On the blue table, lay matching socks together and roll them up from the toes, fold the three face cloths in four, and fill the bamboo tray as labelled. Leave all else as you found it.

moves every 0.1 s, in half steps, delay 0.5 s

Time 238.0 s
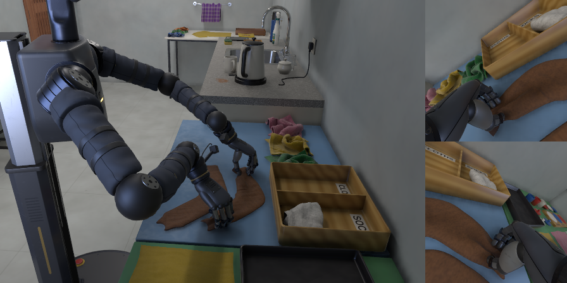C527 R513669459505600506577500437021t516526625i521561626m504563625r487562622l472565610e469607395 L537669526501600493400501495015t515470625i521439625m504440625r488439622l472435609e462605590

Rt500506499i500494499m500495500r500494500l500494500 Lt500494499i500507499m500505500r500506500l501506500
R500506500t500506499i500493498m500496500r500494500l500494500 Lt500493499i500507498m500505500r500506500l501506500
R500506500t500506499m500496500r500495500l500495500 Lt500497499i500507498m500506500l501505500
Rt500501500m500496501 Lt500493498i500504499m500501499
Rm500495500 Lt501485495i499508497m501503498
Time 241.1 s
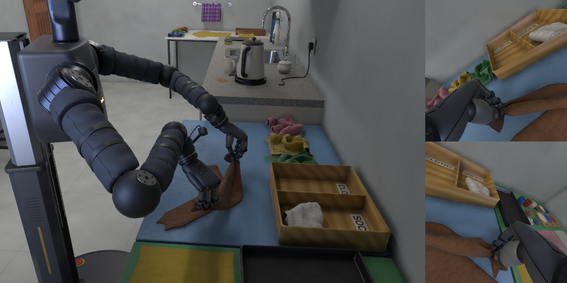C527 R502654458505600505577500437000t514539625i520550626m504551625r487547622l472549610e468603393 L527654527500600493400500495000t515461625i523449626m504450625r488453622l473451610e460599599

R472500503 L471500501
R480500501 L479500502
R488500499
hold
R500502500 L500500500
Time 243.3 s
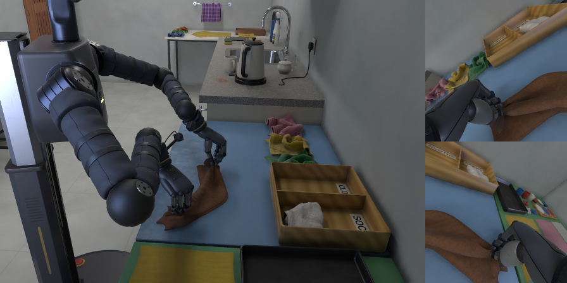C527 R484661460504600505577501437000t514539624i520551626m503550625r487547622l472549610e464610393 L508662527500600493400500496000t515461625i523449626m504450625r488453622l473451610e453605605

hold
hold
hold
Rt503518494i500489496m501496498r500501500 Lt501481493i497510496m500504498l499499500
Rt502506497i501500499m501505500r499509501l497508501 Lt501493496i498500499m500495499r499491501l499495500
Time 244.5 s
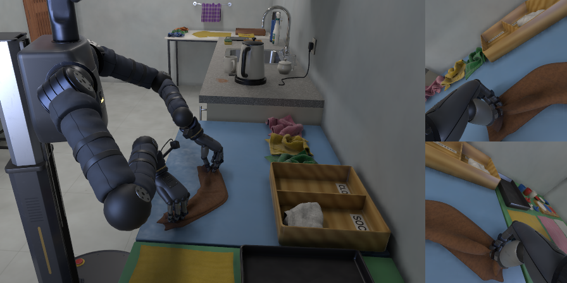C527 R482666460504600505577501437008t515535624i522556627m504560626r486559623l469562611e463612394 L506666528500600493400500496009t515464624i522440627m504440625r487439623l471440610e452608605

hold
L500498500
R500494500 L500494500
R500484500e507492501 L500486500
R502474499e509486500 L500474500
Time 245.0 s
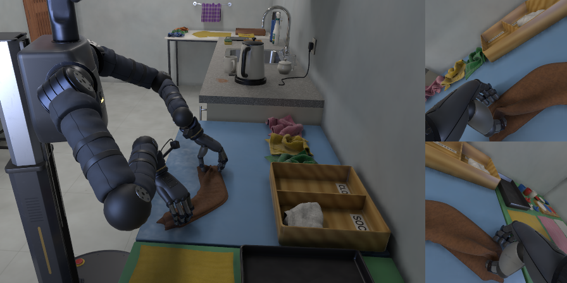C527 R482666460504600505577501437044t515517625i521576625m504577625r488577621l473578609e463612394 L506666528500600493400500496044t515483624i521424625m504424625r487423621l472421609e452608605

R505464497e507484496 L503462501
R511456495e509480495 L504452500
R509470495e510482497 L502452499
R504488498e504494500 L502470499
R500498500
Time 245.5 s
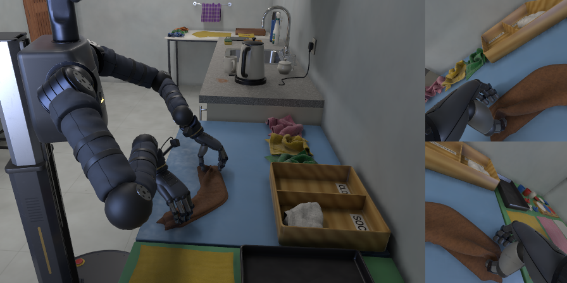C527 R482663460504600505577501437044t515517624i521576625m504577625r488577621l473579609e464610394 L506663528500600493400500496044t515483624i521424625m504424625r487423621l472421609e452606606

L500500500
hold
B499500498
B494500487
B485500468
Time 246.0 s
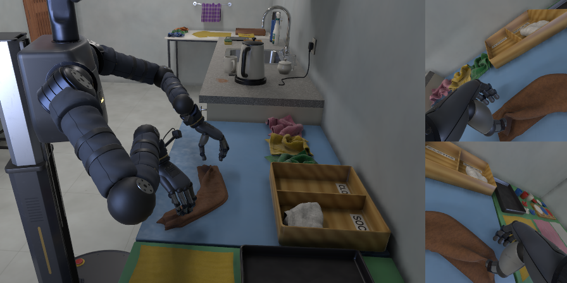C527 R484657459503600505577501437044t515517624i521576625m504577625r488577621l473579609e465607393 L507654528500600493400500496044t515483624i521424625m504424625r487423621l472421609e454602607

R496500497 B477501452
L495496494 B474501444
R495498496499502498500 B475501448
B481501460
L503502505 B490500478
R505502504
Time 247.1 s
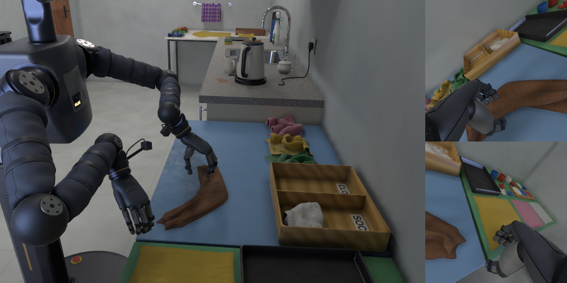C527 R459657439505600504562500422044t515517624i521576625m504577625r488577621l473579609e428608378 L496654501499600493401500516044t515483624i521424625m504424625r487423621l472421609e460602589

hold
R510498488500498500500t500497500i500503500m500503500r500503500l500503500 L500500500500498500500t500498500r500501500l500501500
R516492474500494500500 L498496496t500499500i500501500m500501500
R525488460500490500500 L497494490497496499500t500499500
R531486451500486500500 L496494488497494499500
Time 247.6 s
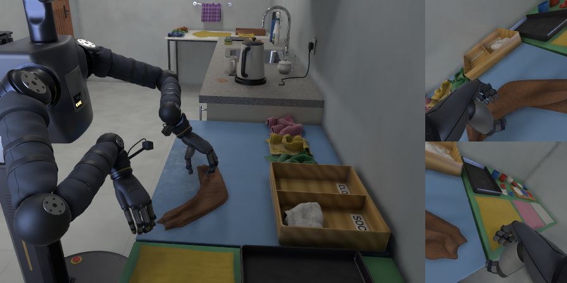C527 R460657439505600504563500422044t515517624i521576625m504577625r488577621l473579609e428607378 L496654501499600493401500516044t515483624i521424625m504424625r487423621l472421609e460602590

R534486447500486500500 L495496487497494499500
R534484449501486497500 L496496484497494499500
R531484455501486497500 L495496482497494499500
R530484458500486500500t500498500i500502500m500502500r500502500l500503500 L495498482499492498500
R528484463500484500500 L494498480499492498500
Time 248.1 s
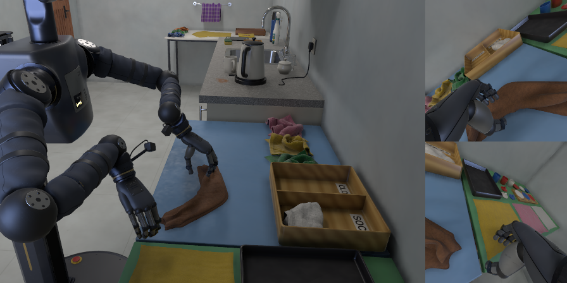C527 R465655431504600504568501427050t515515624i521579625m504580625r488580621l473581609e422598371 L496653500499600492401501513042t515482624i521425625m504424625r487424621l472422609e461603588

R526486467499480498500l500502500 L494500479497490499500
R523486470499476498500 L491500473499488498500
R519484472497470499500 L487502471498486496500
R518484473496468497500 L484502465498484496500e508510453
R519486475496468497500 L483502462498484496500
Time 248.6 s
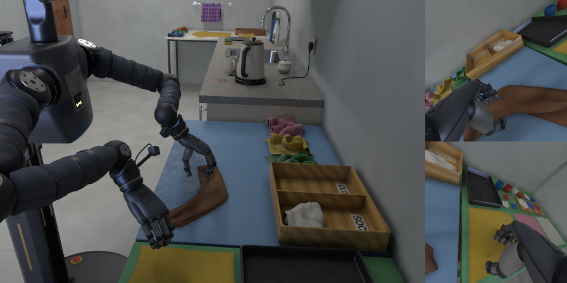C527 R474650418504600505579500439053t515513624i521581625m504581625r488581621l473584609e411585364 L495652494502599489400502505042t515482624i521425625m504425625r487424621l472422609e462605583

R519486477497470499500 L483500457500484496500
R516484478497470499500 L480504456499484498500
R516484478499468498500 L478504453498484496500
R514486479499468498500 L478504453498482496500
R515486481496470497500 L476504454500484496500
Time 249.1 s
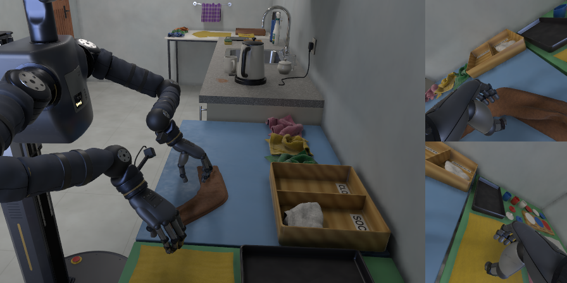C527 R479647411504600504592498461053t515513624i521581625m504582625r488582621l473584609e402576361 L491653486506599488400505493042t515482624i521425625m504425625r487424621l472422609e464608571

R516486483496470497500 L477504455500484496500e492508437
R517486485497468499500 L478506457498484496500e491508439
R516488487497470499500 L481506463498484496500e490506445
R510492493497482499500 L488504477e499492467
Le512474487
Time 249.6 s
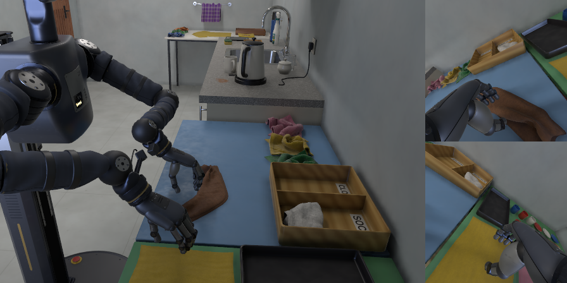C527 R484643405504600502599496489053t515513624i521581625m504582625r488582621l473584609e395570361 L486654473511599489403508477042t515482624i521425625m504425625r487424621l472422609e462613554

R500498500500498500500t500498500i500501500m500501500r500501500l500501500 L500500500e516470496
R505496497500488500500 L493504490500494500500e500494482
R513492491499476498500t500499500 L485508476499488498500
R517490489499470498500i500501500 L483516471499488498500
R517490489501468497500 L484524472499490498500e475524464
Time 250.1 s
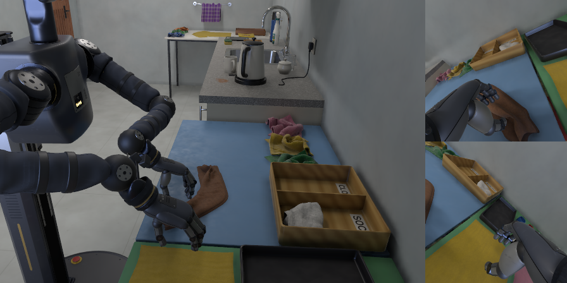C527 R487640402505600501599495510053t515513624i521581625m504582625r488582621l473584609e394569361 L482655466514598489406510467042t515482624i521425625m504425625r487424621l472422609e462612542

R519490493500468496500 L486536478501490497500e470530468
R518490495500468496500 L486544482501492497500e473526469
R514494497501474497500 L488540486499494498500
R510496497501480497500 L492530488500494500500
R505496497 L495518496
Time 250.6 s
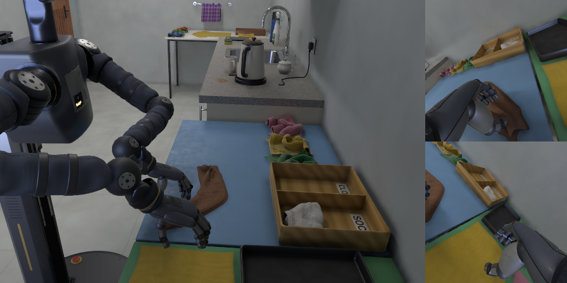C527 R491638400506600503594494533056t515511624i521582625m504582625r488582621l473585609e395569361 L479660459516598490410511458042t515482624i521425625m504425625r487424621l472422609e459614534

L499504498
R499500503
hold
L500500500
L500502500
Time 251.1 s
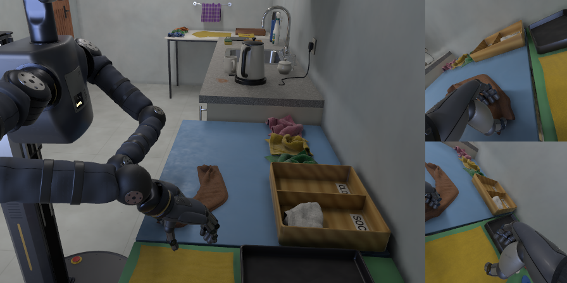C527 R494636399508600504587491549056t515511624i521582625m504582625r488582621l473585609e397571361 L477668456518598492412512454042t515482624i521425625m504425625r487424621l472422609e453619529

L500504500
L498504501
L498504501
hold
hold
hold
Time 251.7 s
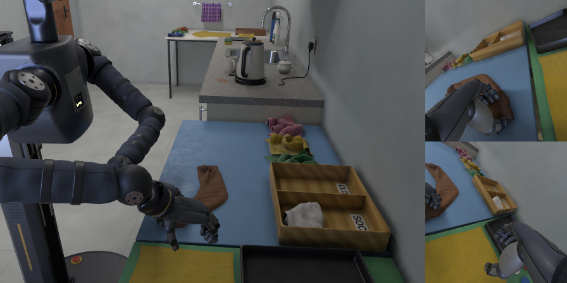C527 R494637399508600504587491549056t515511624i521582625m504582625r488582621l473585609e397571361 L477668456518598492412512454042t515482624i521425625m504425625r487424621l472422609e453619529

L501504502
hold
hold
Lt499501500
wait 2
Le504494498
hold
Lt499496500i500504500m500505500r500505500l500504500
L500506500t500496500
Li500504500m500505500l500504500
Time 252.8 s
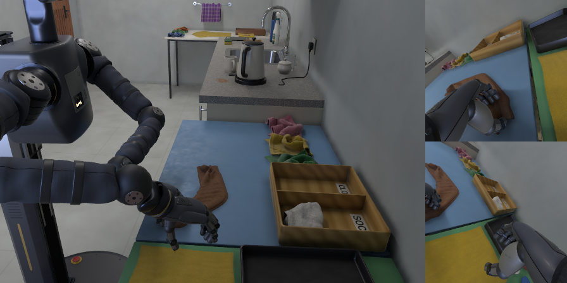C527 R494637399508600504587491549056t515511624i521582625m504582625r488582621l473585609e397571361 L476668456517598491412512454042t515481624i521425625m504424625r487424621l472422609e453619529

L501504502t500496500i500504500m500505500r500505500l500504500
Lt500496500i500504500m500505500l500504500
Lt500496500i500504500m500505500r500504500l500505500
Lt500495500i500504500m500505500r500505500l500505500
L501506502t500495500i500504500m500505500l500505500
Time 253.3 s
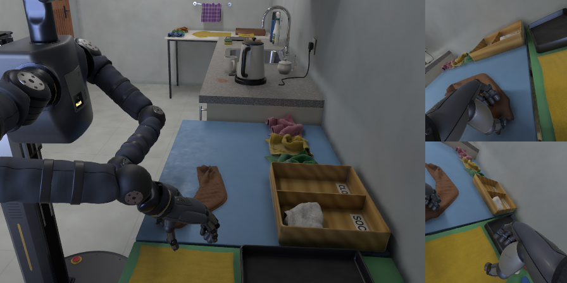C527 R494636399508600504587491549056t515511624i521582625m504582625r488582621l473585609e397571361 L476668456517598491412512454036t515480624i521428625m504429625r487428621l472426609e453618528

Lt500495500i500504500m500505500r500504500l500506500
Lt500495500i500504500m500505500r500505500l500506500
Lt500495500i500504500m500505500l500506500
L498504501t500495500i500504500r500504500l500506500
L498504501t500495500i500505500m500504500r500505500l500506500
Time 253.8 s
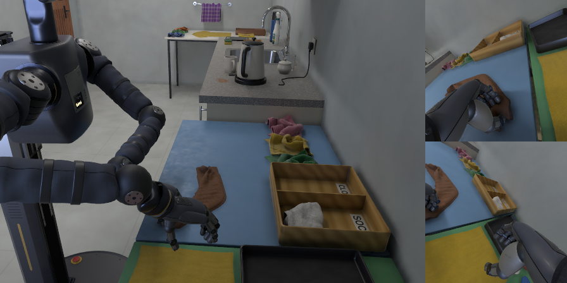C527 R494637399508600504587491549056t515511624i521582625m504582625r488582621l473585609e397571361 L477668456518598492412512454023t515474624i521435625m504436625r487435621l472433609e453618528

Lt500494500i500505500m500504500l500506500
Lt500494500i500505500m500504501r500505500l501506500
Lt500493500i500506500m500504501r500505500l501506500
Lt500493499i500506500m500499500r500505500l500505500
L500508500t500492499i500507499r500505500
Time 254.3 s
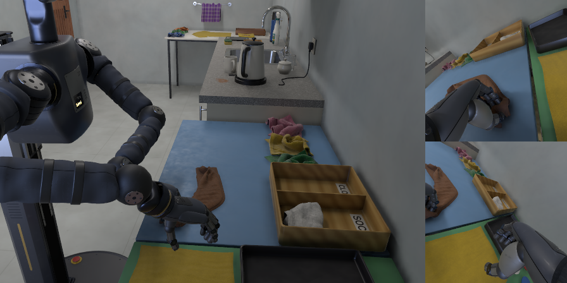C527 R494637399508600504587491549056t515511624i521582625m504582625r488582621l473585609e397571361 L477668456518598492412512454012t515468625i521441626m504441625r487442621l472443610e453618528

Lt500492499i500508498r500505500
Lt501493498i499505498m500502500l500499500
Lt501486495i499508497m500504499
L501504502t502480493i498511496m500506499
Lt502479492i499512495m500506498
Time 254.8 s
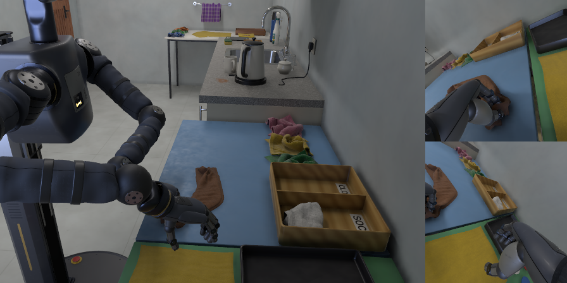C527 R494637399508600504587491549056t515511624i521582625m504582625r488582621l473585609e397571361 L477668456518598492412512454004t515463626i522446626m504442625r487448622l472450610e453618528

L499506503
Ll500501500
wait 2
L501496502497498504500
L505492504496498506500e498508510
L508484507495496512500
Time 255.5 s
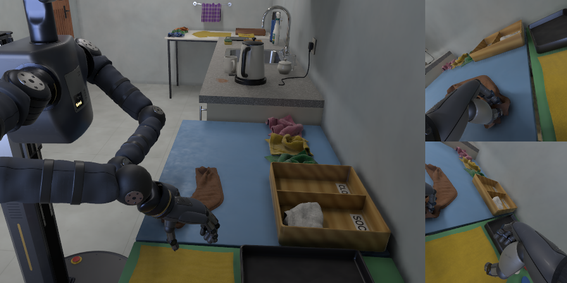C527 R494637399508600504587491549056t515511624i521582625m504582625r488582621l473585609e397571361 L477668456518598492412512454000t515460625i522446626m504443625r487452622l472450610e454618528

L509476509492496515500
L511472512491494518500
L512474514489494519500
L514476513488494520500e517488525
L517478516489494522500e525476528
L518478518489494522500e526472529
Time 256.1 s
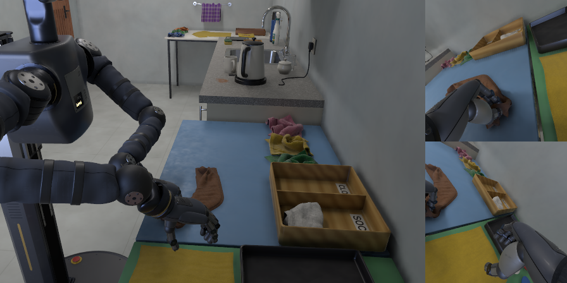C527 R494637399508600504587491549056t515511624i521582625m504582625r488582621l473585609e397571361 L477665457512599489413505452000t514460625i522446626m504443625r487452622l472450610e454619531

L519480520490492521500e524474530
L515486517490494516500e520478526
L511490512493496513500e513484520
L506494508
hold
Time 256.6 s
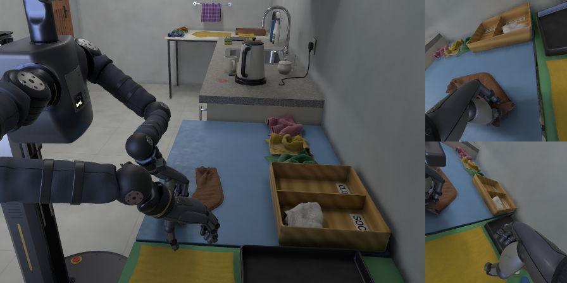C527 R494637399508600504587491549056t515511624i521582625m504582625r488582621l473585609e397571361 L481659461494598479416483448000t514459624i522446626m504443625r487452622l472450610e459615539

hold
hold
L505500504496498506500e505496509
L510498511492496511500
L515496517488494515500e511488530
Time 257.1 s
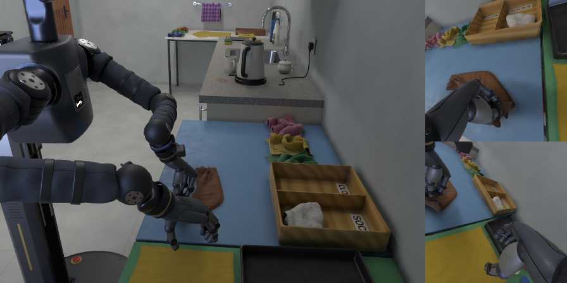C527 R494637399508600504587491549056t515511624i521582625m504582625r488582621l473585609e397571361 L483656464484595472421471446000t514459624i522446626m504443625r487452622l472450610e462611543

L517496520486494521500e509490536
L522498525485494523500
L521500523485492523500
L521502523484492522500
L521502523484494522500
L520506526485496519500
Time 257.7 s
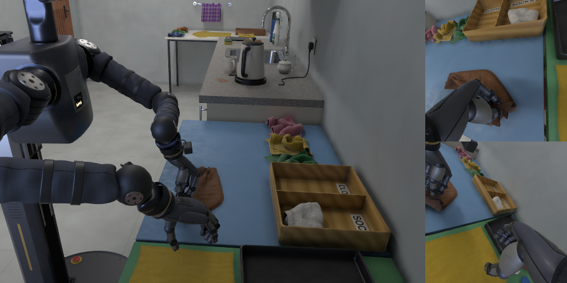C527 R494637399508600504587491549056t515511624i521582625m504582625r488582621l473585609e397571361 L485655466477591465426460445000t514459624i522446626m504443625r487452622l472450610e464610549

L519512524486496516500
L522518525488496515500
L521520523488496515500
L519522524489496514500
L518522522488498513500
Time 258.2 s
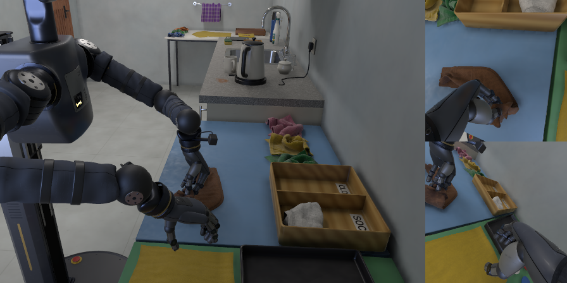C527 R494637399508600504587491549056t515511624i521582625m504582625r488582621l473585609e397571361 L491655472460577450442437450000t514459624i522446626m504443625r487452622l472450610e463613557

L517524520491498509500
L515524517495498507500
L511520512496500505500
L506514508
L505508504498500501500
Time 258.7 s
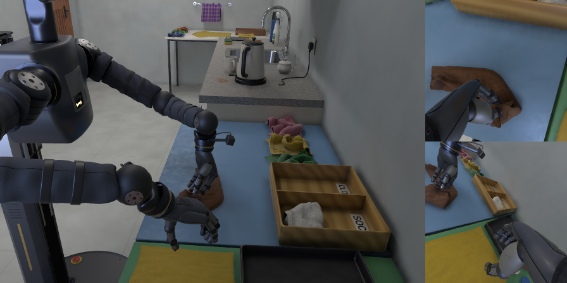C527 R494637399508600504587491549056t515511624i521582625m504582625r488582621l473585609e397571361 L496660478453565441452425455000t514459624i522446626m504444625r487452622l472450610e460616562

hold
hold
hold
R497502513502496499500t500505500i500495500m500495500r500495500l500496500
R496506527504492498500
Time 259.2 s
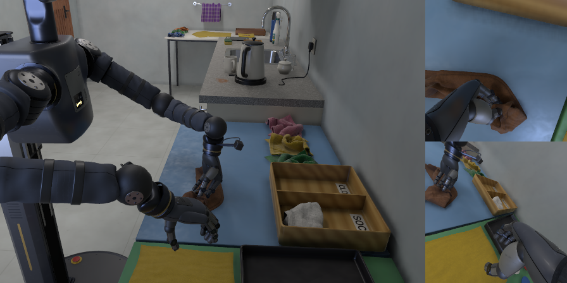C527 R494637399508600504587491549056t515511624i521582625m504582625r488582621l473585609e397571361 L499665481450560438456420459000t514459624i522446626m504444625r487452622l472450610e459618563

R495510543504488498500t500505500i500495500r500495500l500496500
R494514555505486497500t500501500i500499500m501500500r500497500l500496500
R492516558505486497500t500505499i500497500m500499500
R492514560505486497500t500502500i500498500m500498500l500498500
R492514560505486497500t500505500i500497500m500498500
R492516558505486497500t500502500i500497500m500497500r500497500l500498500
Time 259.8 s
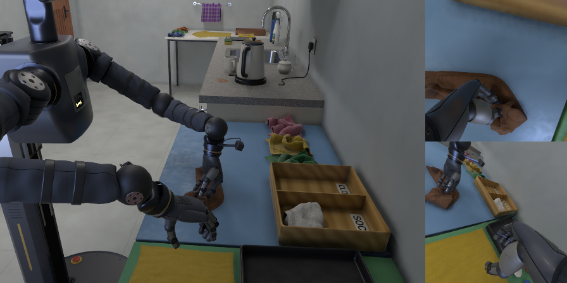C527 R493637403508599506585490552048t515515624i521578625m504578625r488578621l473581609e398572361 L499665481450560437456420459000t514459624i522446626m504444625r487452622l472450610e459618563

R492518558505488497500t500502500i500498500m500499500l500497500
R491516561504490498500t501508499i500495500m500497500
R490516564502494499500t500501500i500499500m500500501
R489516566502496499500t500507499i500496499m500498500
R487514567502496499500t499496501i500502500
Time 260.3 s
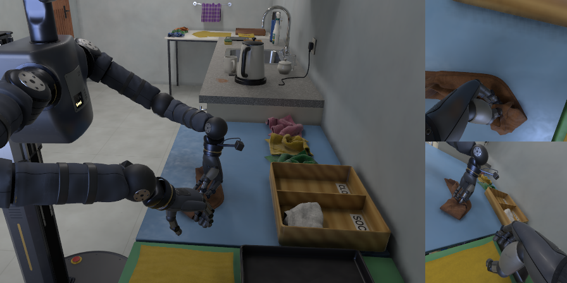C527 R491642421510599512576485563039t515520624i521574625m504576625r488576621l473578609e403576361 L499665481450560437456420459000t514459624i522446626m504444625r487452622l472450610e459618563

R487514567502496499500
R487514567
R486516565500496500500t500498500
R490518564500496500500
R491518561502496499500
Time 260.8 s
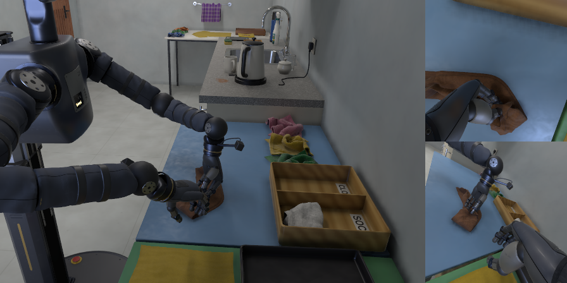C527 R488647439510598515571482568031t515526624i521570625m504573625r488573621l472575609e409583363 L499665481450560437456420459000t514459624i522446626m504444625r487452622l472450610e459618563

R492520556e530534519
R493524548500496500500
R497526542500496500500
R500530536
R507540528502498499500
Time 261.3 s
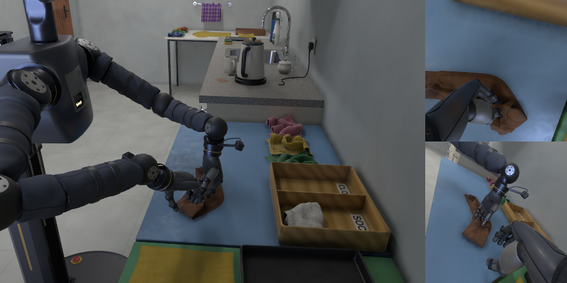C527 R485651455510598516569482570037t515521625i521573625m504573625r488573621l472575609e418594368 L499665481450560437456420459000t514459624i522446626m504444625r487452622l472450610e459618563

R512548523
R510546515
R509536509
R505520504
hold
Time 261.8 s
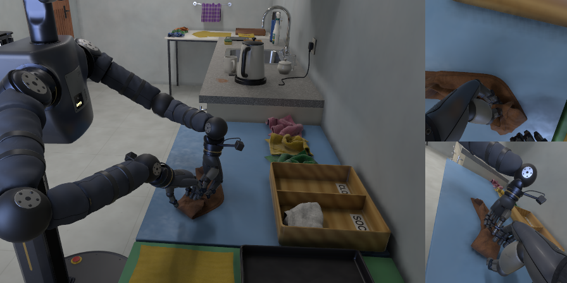C527 R484658467509598517567481571037t515521625i521573625m504573625r488573621l472575609e424603374 L499665481450560437456420459000t514459624i522446626m504444625r487452622l472450610e459618563

hold
R500500500
hold
R500502500m500501501
R500502500
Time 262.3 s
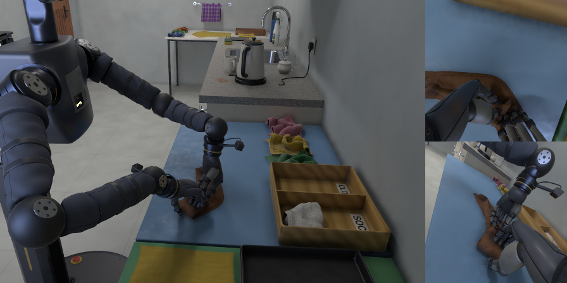C527 R487667470509598518567481572037t515521625i521573625m504572625r488573621l472575609e426608377 L499665481450560437456420459000t514459624i522446626m504444625r487452622l472450610e459618563

R500502500
hold
R500502500
hold
R500504500
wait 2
R501504502497500504500 L501498502t502484494i498511496m500504499r500499500l500499500
R501504502496500505500t501499500m500500499 L502496504t502494497i499503498m500499499r500493501l498493501
R501504502496500505500 L504494503t501507499i499492499m500494500r500485501l500486500
L504494503t501512500i499489499m500492500r500489500l501484500
R500504500497500504500 L504494503t501514500i499489499m500492500r501492499
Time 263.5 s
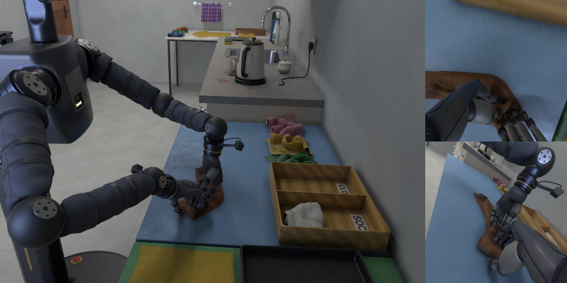C527 R487668470510598518567480572036t515521624i521573625m504573626r488573621l472575609e425608377 L499665481450560437456420459000t514459624i522446626m504444625r487452622l472450610e459618563

R500504500496500505500 L504496503t500509500m500495500r500494499l501494499
R501504502494500505500t500499500m500501501 L504496503i500498500m500498500
L504496503t501504501r500497500
R500504500496500502500t499500500 Lm500500501
L500498500
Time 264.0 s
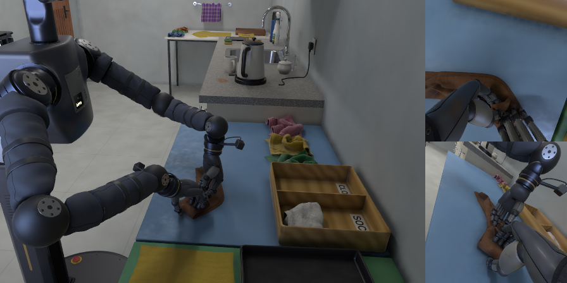C527 R487668470507599515567484572037t515521624i521573625m504573625r488573621l472575609e427608378 L499664482450560438456420459014t515467624i521438625m504437625r487439622l472436610e460617563

Lt502503501
hold
Rm501501501 L503500501t502502501
L512498510
L522494520t503502501
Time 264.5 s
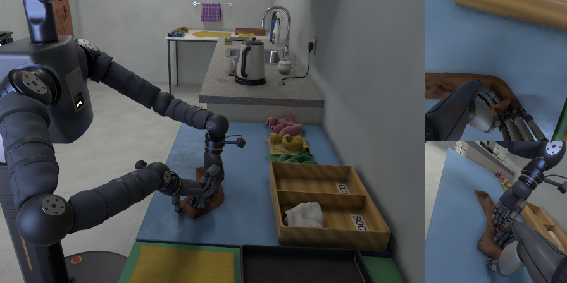C527 R487668470504599512568488572037t515520624i521573625m504573625r488573621l472575609e429608378 L500663483450560437456420459023t514472624i521434625m504434626r488434621l473432609e460617564

Ri500501500 L526490538502498499500t502501501
L523486553502496499500t500498500e503484537
L516482562504492498500t499498499
L510478564503488496500
Rm499501500 L508476563503488496500t499499499
L508476563504488495500t499495500i500503501m500504500r500504500l500504500
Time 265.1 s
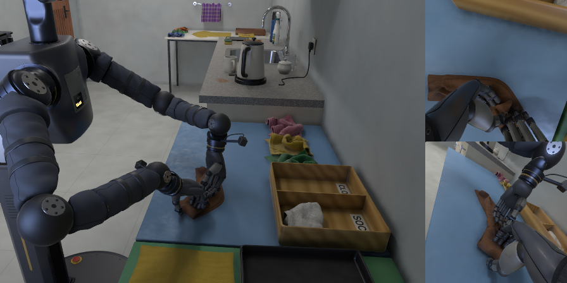C527 R487668470504599512568488572037t515521624i521573625m505573625r488573621l472575609e429608379 L504661487450560437456420458025t517474625i521434625m504434626r488434621l473432609e460616566

L507476562504492495500i500504500
L504476561505494497500t499500500i501500500m500501499
L501476560504496495500t500495499i500503499m500503499
L498476562504496495500t500499500i500501500m500501500
Rm500501501 L493476562504496495500i500502500
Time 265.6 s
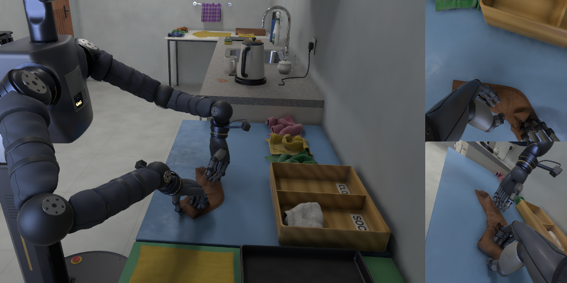C527 R487668470504599512568488573037t515521624i521573625m504573625r488573621l472575609e429608379 L507656504459564435458423452021t515471624i521435625m504435626r488435621l472433609e458613580

L489476562504496495500
Ri500500501 L484478562505496497500e477482552
L482476561505496497500
L480476562504498495500
L478478558504498495500
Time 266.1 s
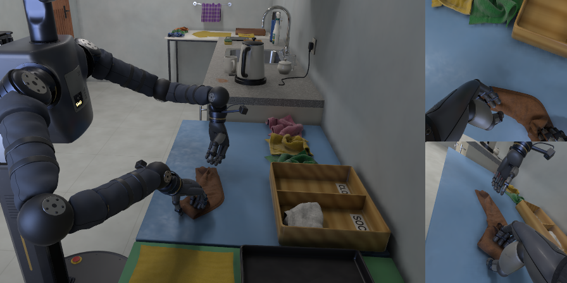C527 R487668470504599512568488573037t515521624i521573625m504573625r488573621l472575609e429608379 L507649521465568436457427446014t515467624i521438625m504439625r488438621l472436609e454610593

L482482548504498498500
Ri501501499 L486486534504498498500
L493492517
L498498505
hold
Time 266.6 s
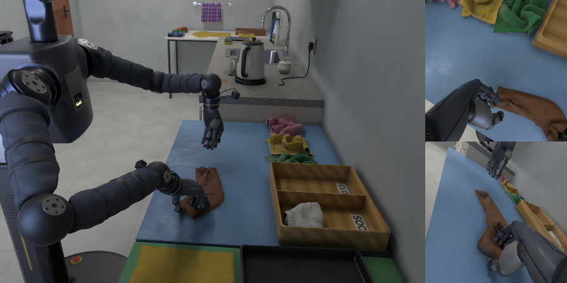C527 R487668470504599512568488573037t515521624i521572626m504573625r488573621l472575609e429608379 L502643538470573438456432441014t515468624i521439625m504438625r488438621l472436609e446606607

hold
hold
R497506499
Ri499500500
hold
R500506500499500503500t500505500i500496500m500495500r500495500l500496500
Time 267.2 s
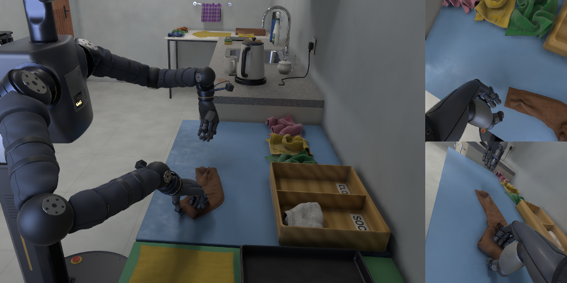C527 R487668470504599512568488573037t515521624i521573625m504573625r488573621l472575609e429608379 L500641543472574439456433440014t515468624i521439625m504438625r488438621l472436609e444605610

hold
Rt500505500m500495500l500496500
Rt500504500i500496500m500495500r500495500l500495500
Rt500504500m500495500l500495500
Rt500504500i500496500m500495500r500496500l500495500
R496508497t500504500i500496500m500495500r500495500l500494500
Rt500504500m500495500l500494500
Rt500504500i500496500r500495500l500494500
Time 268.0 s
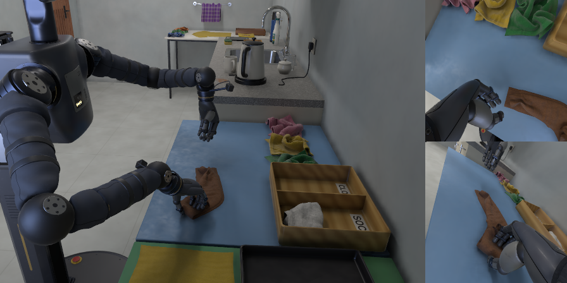C527 R487668470504599512568488573026t515527624i521568625m504567625r488567621l472569609e429608379 L500641543472574439456433440014t515468624i521439625m504438625r488438621l472436609e444605610

Rt500504500i500496500m500496500r500495500l500494500
Rt500505500i500496500m500496500r500495500l500494500
Rt500505500i500496500m500496500r500495500l500494500
Rt500505500i500496500m500496500r500495500l500494500
Rt500505500i500495500m500496501r500495500l501494500
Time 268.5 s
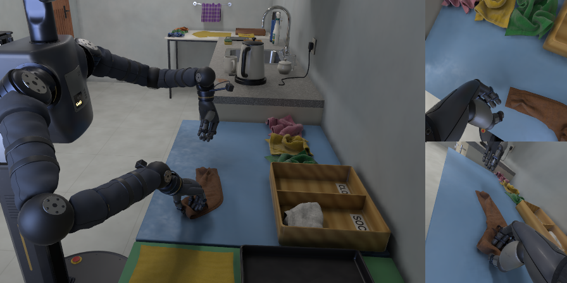C527 R487668470504599512568488573016t515532624i521564625m504562625r488561621l472561610e429608379 L500641543472574439456433440014t515468624i521439625m504438625r488438621l472436609e444605610

R498508496t500506500i500495500m500496501r500495500l501495500
Rt500507499i500494499m500495500r500494500
Rt500509499i500493499m500500499r500495500
R498508496t500506499i500493499
Rt501507498i499497499m500498499r500500499l500502499
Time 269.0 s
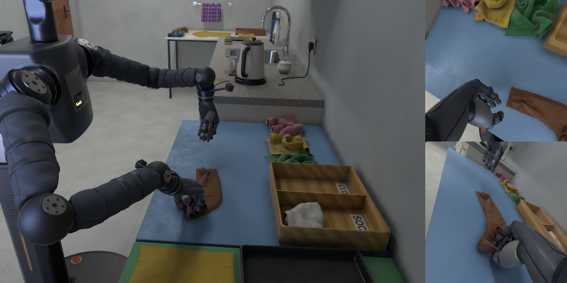C527 R487668470504599512568488573006t515537625i521559626m504557625r488553622l472551610e429608379 L500641543472574439456433440014t515468624i521439625m504438625r488438621l472436609e444605610

Rt501513495i499493497m500495499
Rt502520493i499490496m500493499
Rt502521492i499488496m500493498
hold
hold
